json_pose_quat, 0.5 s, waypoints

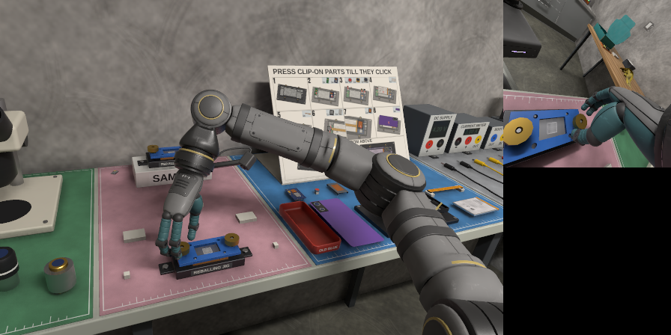R 465 72 49, 0 0 -100, -30 95 0, 36, tips 13 15 104, 20 64 105, 5 64 105. Base. Camera 107 358 407, 57 -70 -43, -75 -65 7
{"arm": {"position": [0.465, 0.072, 0.049], "rotation": [0.001, 0.152, -0.988, -0.002], "gripper": 0.036, "thumb": [0.013, 0.015, 0.104], "index": [0.020, 0.064, 0.105], "middle": [0.005, 0.064, 0.105]}, "base": [0.000, 0.000, 0.000]}

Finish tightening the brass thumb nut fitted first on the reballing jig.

{"arm": {"position": [0.465, 0.073, 0.040], "gripper": 0.021, "thumb": [0.013, 0.022, 0.104], "index": [0.020, 0.054, 0.105], "middle": [0.005, 0.055, 0.105]}}
